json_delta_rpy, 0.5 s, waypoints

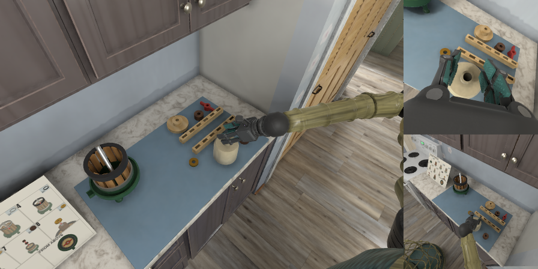R 666 -326 181, 72 16 -67, 23 -97 2, 51. Base. Camera 336 187 923, 42 -46 -78, -74 -68 0

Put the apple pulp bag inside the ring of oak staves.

{"arm": {"position": {"x": 1.8, "y": -3.1, "z": -34.1}}, "base": {"forward": 0.1, "left": 0.0, "turn_left": 0.0}}
